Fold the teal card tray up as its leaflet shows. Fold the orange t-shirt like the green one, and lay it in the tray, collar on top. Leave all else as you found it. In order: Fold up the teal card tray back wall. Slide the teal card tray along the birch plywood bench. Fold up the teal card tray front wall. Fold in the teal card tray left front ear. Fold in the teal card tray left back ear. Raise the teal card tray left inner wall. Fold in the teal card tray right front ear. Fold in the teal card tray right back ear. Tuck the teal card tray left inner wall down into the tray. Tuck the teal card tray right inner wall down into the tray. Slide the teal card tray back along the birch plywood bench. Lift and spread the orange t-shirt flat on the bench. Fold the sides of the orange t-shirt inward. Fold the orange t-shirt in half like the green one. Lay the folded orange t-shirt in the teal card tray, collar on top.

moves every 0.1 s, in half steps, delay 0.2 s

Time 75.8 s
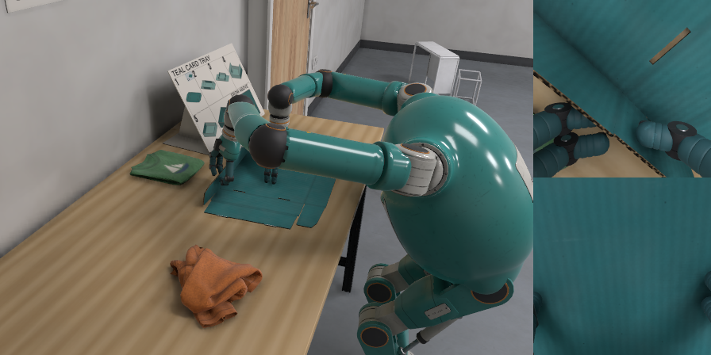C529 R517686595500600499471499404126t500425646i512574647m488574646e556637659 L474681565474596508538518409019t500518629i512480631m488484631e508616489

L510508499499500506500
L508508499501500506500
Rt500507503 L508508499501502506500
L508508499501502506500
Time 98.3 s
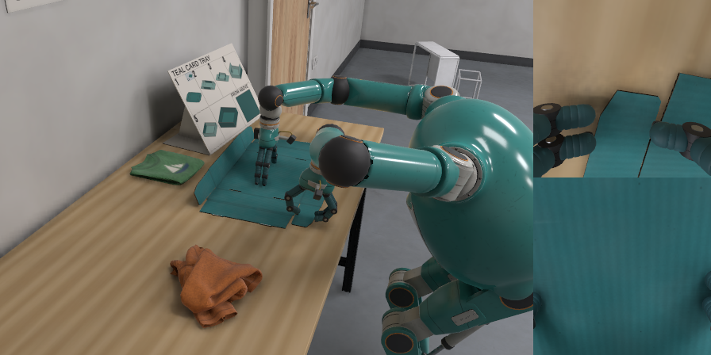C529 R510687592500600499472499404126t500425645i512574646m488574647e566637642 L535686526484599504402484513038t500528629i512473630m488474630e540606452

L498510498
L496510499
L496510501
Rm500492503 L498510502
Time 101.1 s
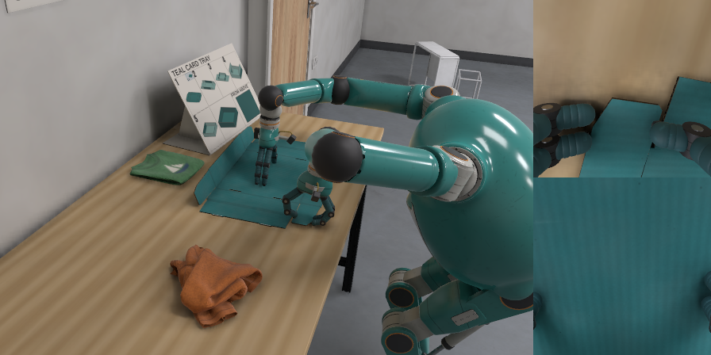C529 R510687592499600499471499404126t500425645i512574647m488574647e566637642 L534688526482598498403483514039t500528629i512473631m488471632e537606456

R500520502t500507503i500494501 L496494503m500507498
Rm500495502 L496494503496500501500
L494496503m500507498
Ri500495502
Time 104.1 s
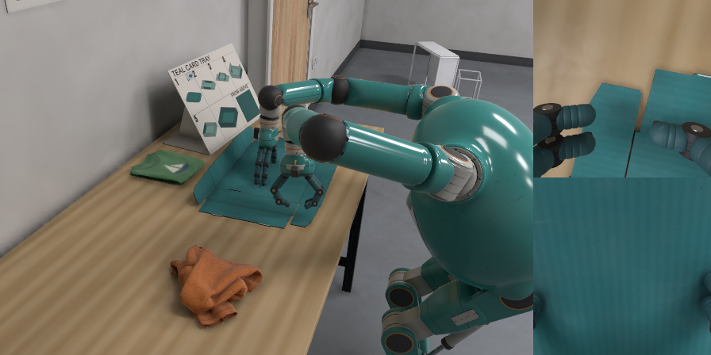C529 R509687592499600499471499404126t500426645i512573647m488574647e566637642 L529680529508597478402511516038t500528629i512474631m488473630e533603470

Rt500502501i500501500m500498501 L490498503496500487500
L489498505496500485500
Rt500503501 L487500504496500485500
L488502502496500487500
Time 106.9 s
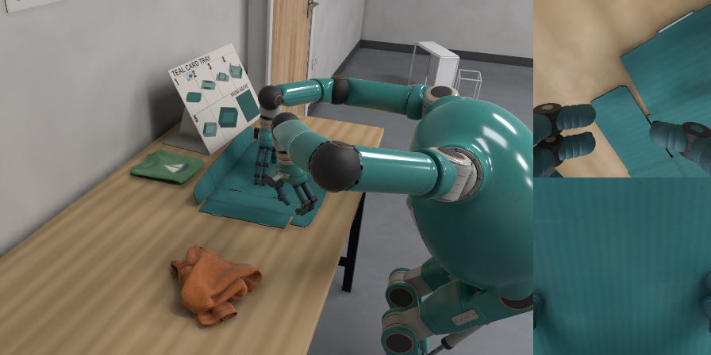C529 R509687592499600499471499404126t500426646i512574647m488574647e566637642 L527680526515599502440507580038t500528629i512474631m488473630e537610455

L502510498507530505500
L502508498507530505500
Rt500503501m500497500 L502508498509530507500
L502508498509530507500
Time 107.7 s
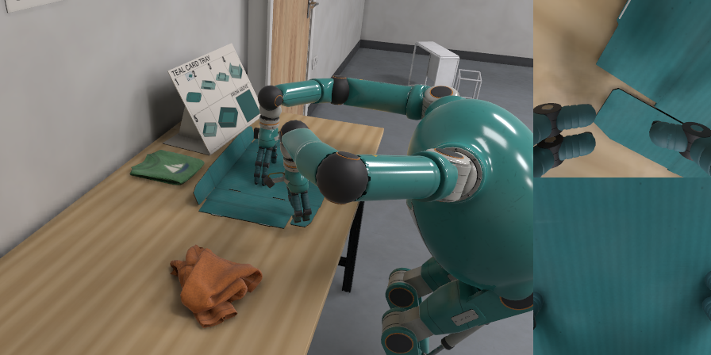C529 R509687592500600499471499404126t500426646i512574647m488574646e566637642 L528683526509599509482493598038t500528629i512474631m488473630e540613449

L502508498509530505500
Rt500503501 L502508498509530505500
L502508498507530505500
L500508500507530505500
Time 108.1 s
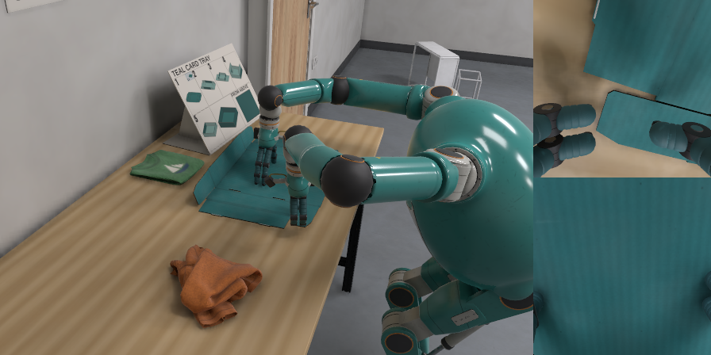C529 R509687592500600500471500404126t500426646i512574647m488574646e566637642 L529685526507599514506486599038t500528629i512474631m488473630e541613447

Rt500502501 L500510498507528505500
Rm500496502 L500510500505518505500
Ri500500499 L500510502
Rt500502500 L500512502
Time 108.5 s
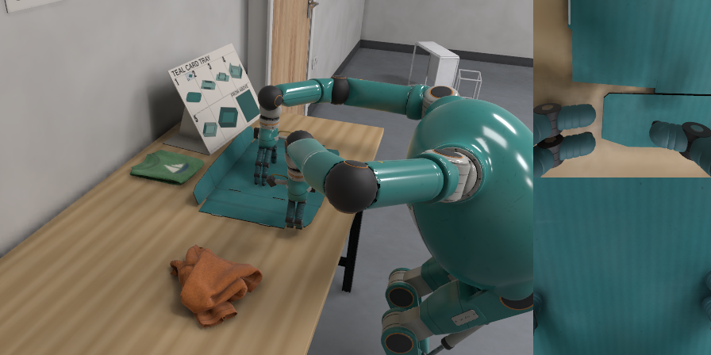C529 R509687592500600500471499404126t500426646i512574647m488574647e566637642 L530687525506598518527481594038t500528629i512474631m488473630e543614444

Rt500501500m500496501 L500512502
L498512502
L498512502
Ri500501500
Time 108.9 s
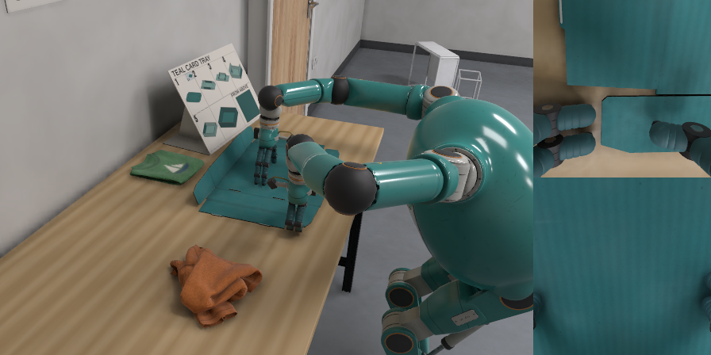C529 R509687592499600499471499404126t500425645i512574646m488574647e566637642 L530689526506598518528481594038t500528629i512474631m488473630e543615444

Rt500502501
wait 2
Ri500501501 L499502504i500499500
Rt500503501 L501504506
L501504508m500500501
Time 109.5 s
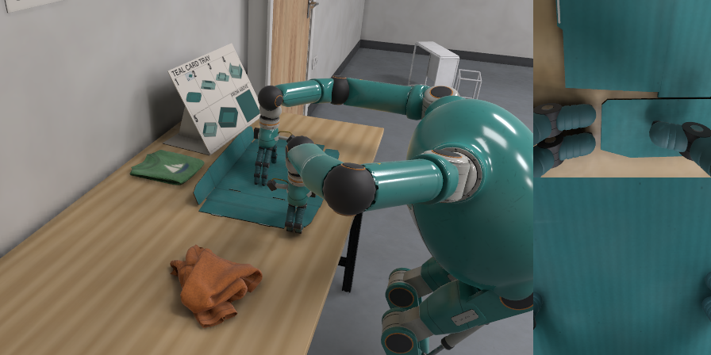C529 R509687592499600499471499404126t500425646i512574646m488574646e566637642 L530690526506598518528481594037t500528629i512474630m488473630e542616444

L501502508
Rm500496502 L499502506i500500501
Rt500503502 L499504506m500500501
Ri500500499 L501504508
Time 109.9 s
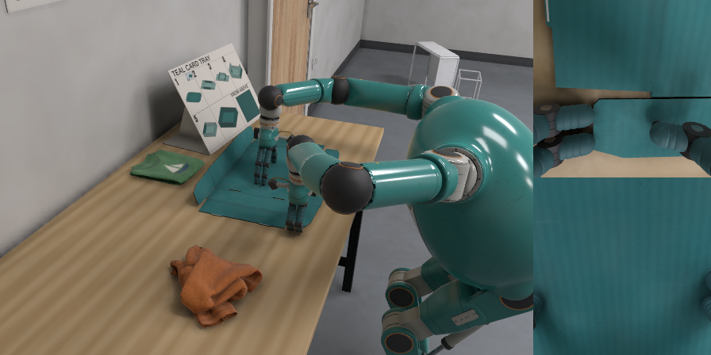C529 R509687592500600499471499404126t500426645i512575647m488574646e566637642 L531690527506598518528481594038t500528629i512473630m488473630e541616445

L501504510
Ri500500499
L499502506500500500500i500502500
Rt500503501 L499502506m500503500
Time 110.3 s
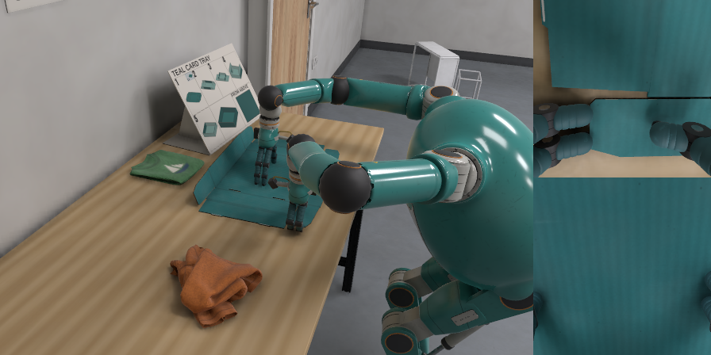C529 R509687592500600499471499404126t500426646i512574646m488574647e566637642 L531690528506598518528482594040t500528629i512471631m488471631e541616446

L499500506498500500500i500503500m500504500
Rm500497501 Li500504499
L499498506498500500500m500505499
Rt500502500 L499496506i500505499
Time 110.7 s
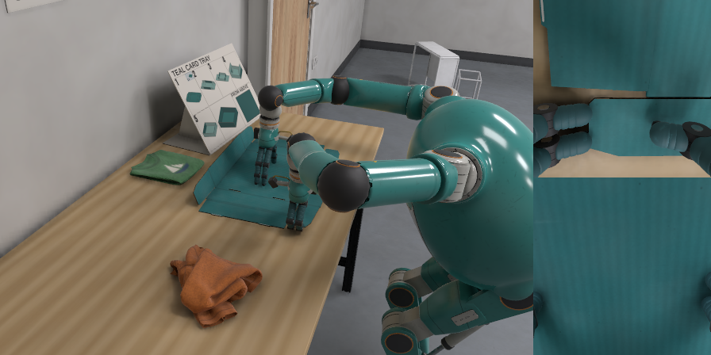C529 R509687592499600500471499404126t500426646i512574646m488574647e566637642 L531690528505599516528483595041t500528629i512471631m488470632e540616447

L499494506498500502500m500506498
Ri500500501 L499494508496500501500i500506498
Rt500502501 L501492508496500501500m500506498
L499492508496500501500m500507498
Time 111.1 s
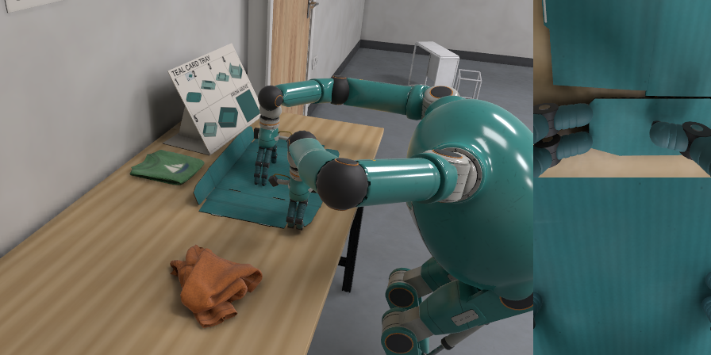C529 R509687592499600499471499404126t500425645i512574646m488574647e566637642 L531689528505599514528486595040t500528629i512471631m488471632e540615448

Ri500499500 L499492508496502501500i500506498
L499492508496502501500m500507498
Rt500503502 L499492510494500501500i500506498m500507497
L499490510494500501500i500506498m500507497
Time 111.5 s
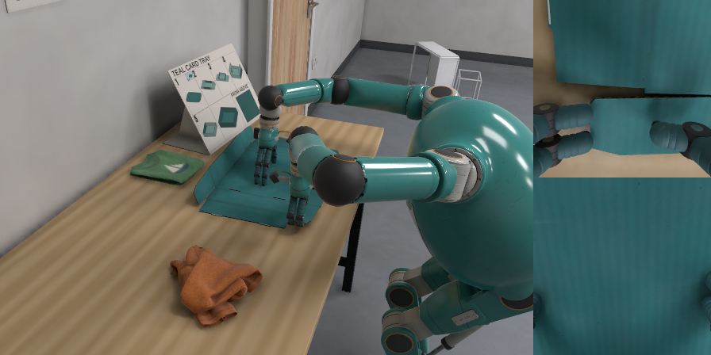C529 R509687592499600499471499404126t500425645i512574647m488574647e566637642 L531687528504599510529490595039t500528629i512472631m488472631e538614450

Rt500504502 L499492510496500501500
L499496508498500502500i500506498m500507498
Rm500498501 L499498508
hold
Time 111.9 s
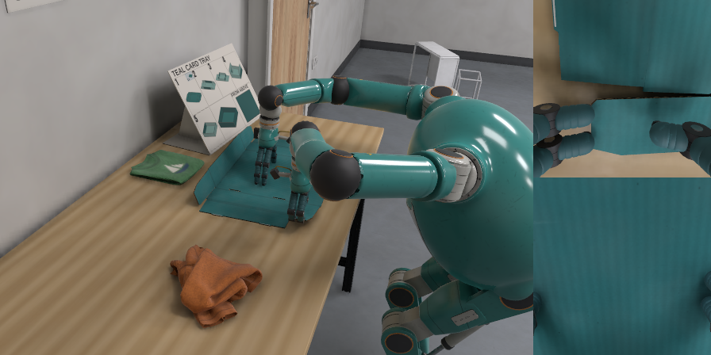C529 R509687592499600499472499404126t500425646i512574647m488573647e566637642 L531685529503600505528494596038t500528629i512473631m488473631e537613453

hold
Rm500498501 L499496508498500502500i500506498e496490512
Rt500503501 L501492510494500501500
Ri500500501m500499501 L500490512494500501500
L499490508492500503500i500501500m500501500
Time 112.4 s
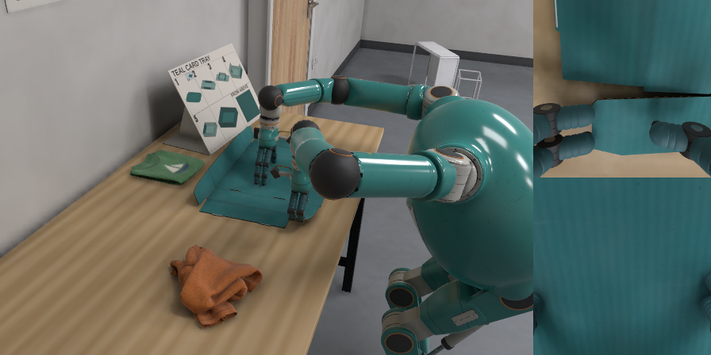C529 R509687592499600499472499404126t500425646i512574646m488573647e566637642 L531685529502600504528496596038t500528629i512473631m488473631e537612454

L499490504492500503500i500496501m500496501
Rm500498501 L499492506492500503500i500495502m500495502
Rt500502501 L499492506492500503500m500496501
L499492506492500501500
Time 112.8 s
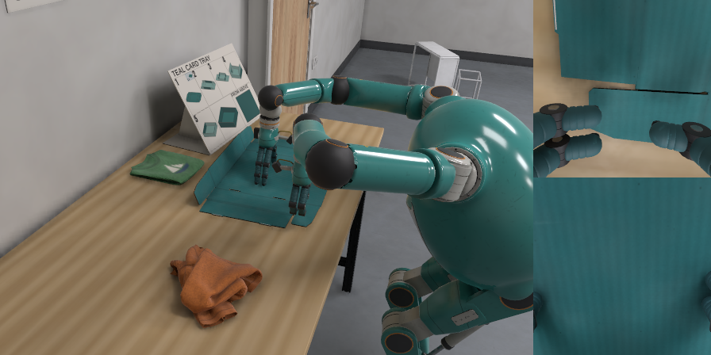C529 R509687592499600499471499404126t500425646i512574647m488574647e566637642 L531683530500600498529502596034t500528630i512477629m488477629e535610458

Ri500500499 L501492506492500501500
Rt500502500 L501492506492500503500
L499492506492500503500
L499492506492500501500
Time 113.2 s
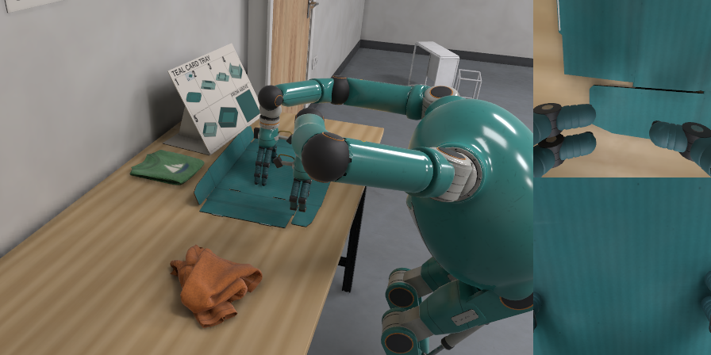C529 R509687592499600499472499404126t500425646i512574647m488574647e566637642 L532681532498600492529508596037t500528629i512473631m488474631e533609463

Rt500502501 L499492506494500501500
L499492506494500503500
Rm500499500 L501492508492500503500
L501494508492500501500
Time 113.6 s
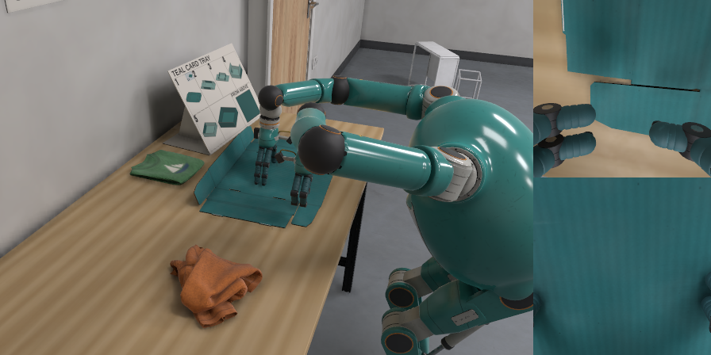C529 R509687592499600499471499404126t500425645i512574646m488574647e566637642 L532679533497599486528514595037t500528629i512473631m488474631e532607467

Ri500500501 L501494508492500501500
Rt500503502 L501494508492500503500
Ri500499501 L499494506492500503500
Rt500504502 L499496506
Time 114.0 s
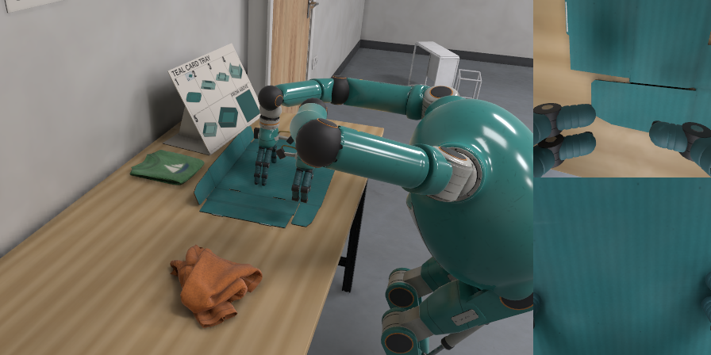C529 R509687592499600499471499404126t500425645i512574646m488574647e566637642 L533677534495598481528520594037t500528629i512473631m488474631e531606472

L499498504498500500500
hold
L498502500
hold
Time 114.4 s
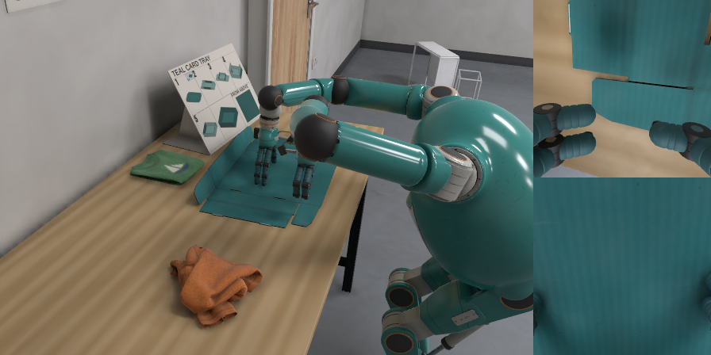C529 R509687592499600499471499404126t500425646i512574647m488574646e566637642 L533676535494597477528524593037t500528629i512473631m488474631e530605476

Rt500503501 L498504498
L495510489508500497500
L491516477519500494500
Ri500498500 L490518470525500493500
L490520470525500493500
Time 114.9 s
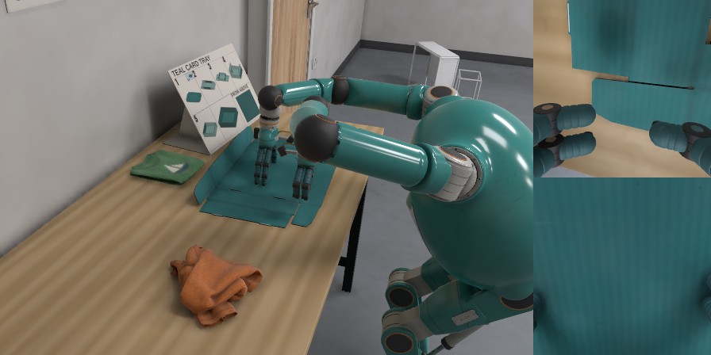C529 R509687592499600499471499404126t500425646i512575647m488574646e566637642 L533677535494598479528522593037t500528629i512473631m488474631e530606474

L490520472523500493500e530516427
Rt500503501 L491520475523500493500e533512434
L494518483519500492500
Ri500498501m500499501 L495516491515500494500
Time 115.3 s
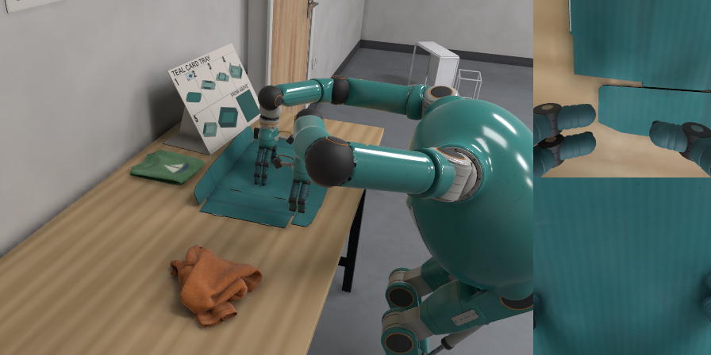C529 R509687592499600499471499404126t500425646i512574646m488574646e566637642 L531681529499600497528503596037t500528629i512473631m488474631e536610457

L496516497515500496500
L498516498515500496500
L498518498513500496500
L496516497512500498500
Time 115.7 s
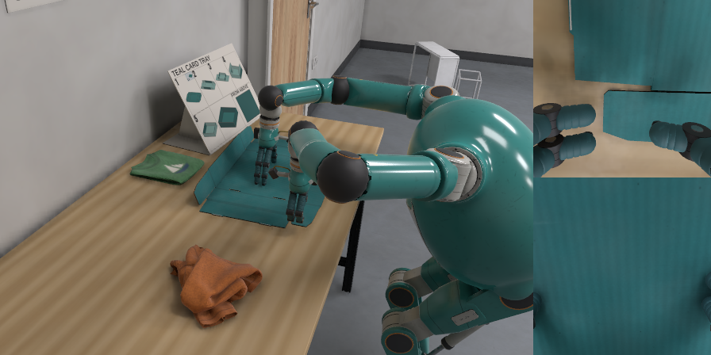C529 R509687592499600499471499404126t500425645i512574646m488574647e566637642 L530684526504599510528489595037t500528629i512473631m488474631e540612448

L498514500
L498512500502500498500
Ri500498501 L500512502
L498512502
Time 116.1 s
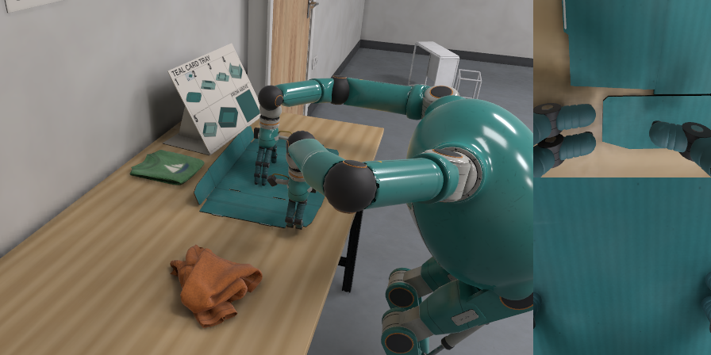C529 R509687592499600499471499404126t500425645i512574646m488574647e566637642 L530687526505598518528481594037t500528629i512473631m488474631e543615444

Ri500498502m500499500 L498512502
Rt500504502 L498510502
L500506500
L500504500
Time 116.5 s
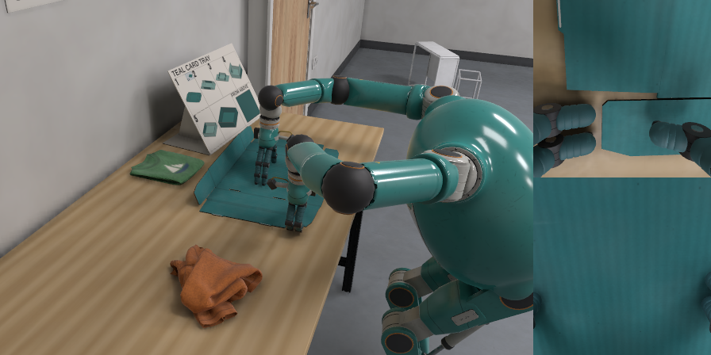C529 R509687592499600499471499404126t500425645i512574646m488574647e566637642 L530690526506598518528481594037t500528629i512473631m488474631e542615445

hold
L498504500
hold
L502504502m500499501
Ri500497500 L503502506
L503502506i500499501
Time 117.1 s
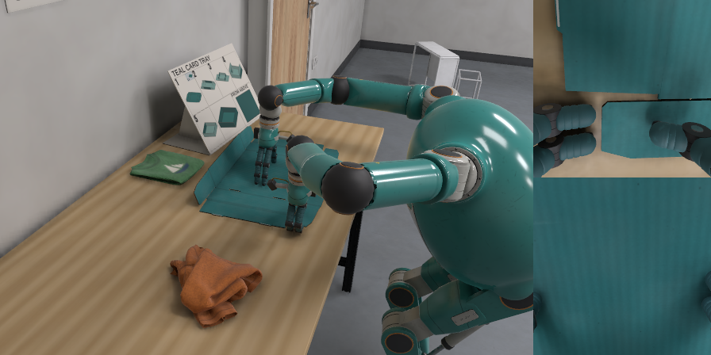C529 R509687592500600499471499404126t500425646i512575647m488574646e566637642 L530690526506598518528481594037t500528629i512474630m488474630e542616445

L501502506
Rt500503501 L501504506
Ri500497501 L501504508
L501504508
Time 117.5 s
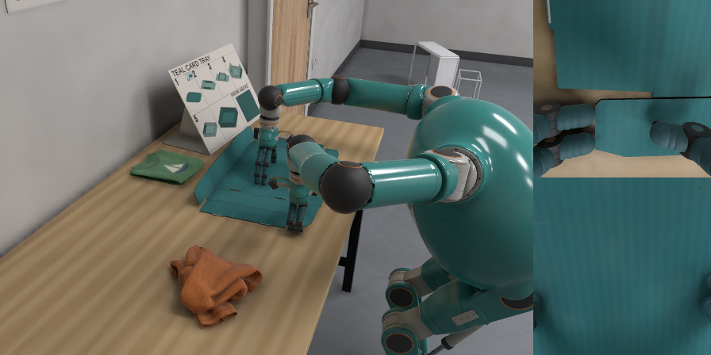C529 R509687592499600499471499404126t500425646i512574646m488574646e566637642 L531690528506598518528481594038t500528629i512473631m488473631e541616446

L501504508
L501502506
Rm500500501 L501502506
Li500502500m500502500
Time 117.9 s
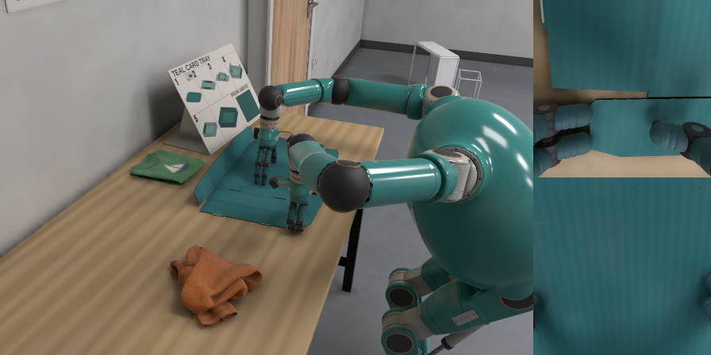C529 R509687592499600499471499404126t500425645i512574646m488574646e566637642 L531690528506598517528482594040t500528629i512471631m488471631e540616447

L499500504500500500500i500503500m500503500
L499498504
Ri500497502 L501498506i500504499m500504499
L501496506500500500500
L499494504i500505498m500505498
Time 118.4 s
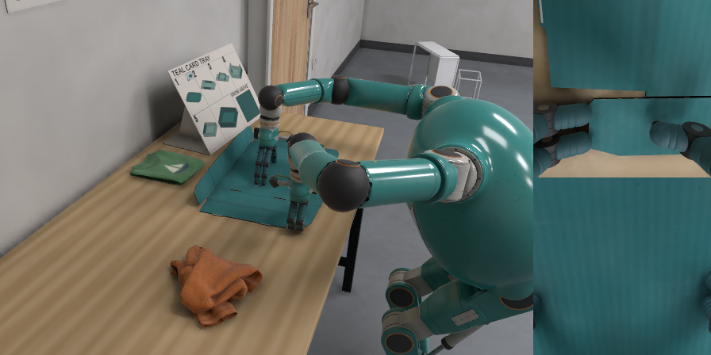C529 R509687592499600499471499404126t500425645i512574646m488574647e566637642 L531689529506598517528482594040t500528629i512471632m488471632e540615447

Rt500504502 L499494504498500500500i500506498m500506498
Rm500500499 L499494506m500506498
L501494506i500506498m500506498
L501494506500500500500
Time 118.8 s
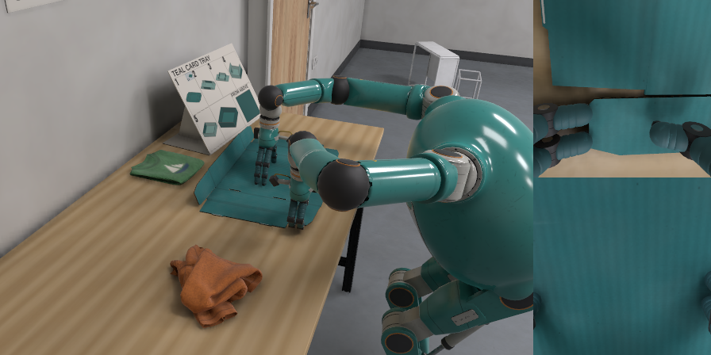C529 R509687592499600499471499404126t500425645i512574647m488574647e566637642 L531688529506599516528483595040t500528629i512471631m488471631e540615447

L499494506i500507498m500507498
Ri500498501 L499494508498502502500
L499494508
L499494508
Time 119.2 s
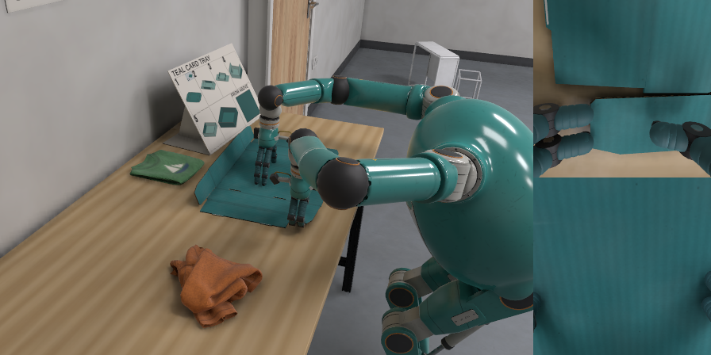C529 R509687592499600499472499404126t500424646i512574647m488574646e566637642 L532687529506599515528484595039t500528629i512472631m488472631e540615448

Rt500504501 L499494508500500500500
L499494510m500507498
L501494510498500500500
L501492510i500507498
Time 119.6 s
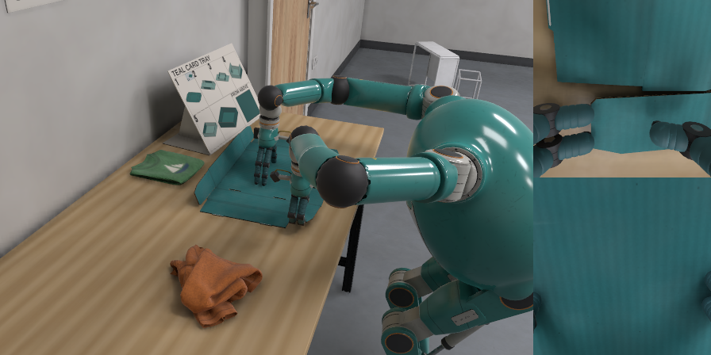C529 R509687592500600499472499404126t500425646i512574647m488574646e566637642 L532686529505599514528486595039t500528629i512472631m488473631e540614448

Rm500500501 L499494506i500503499m500503499
L498494502i500497501m500497501
Ri500497501 L498494502498500502500m500495501
L498496502i500496501m500496501
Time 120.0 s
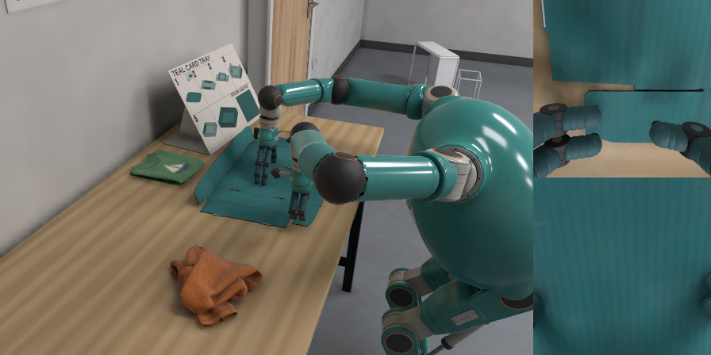C529 R509687592500600499472499404126t500425645i512574647m488574646e566637642 L532685530505599513528486595033t500528629i512478629m488478629e539613450

Rt500504502i500497500 L500496502498500500500
L500496502498500500500
L500496502
Rt500505502 L500496502498500500500
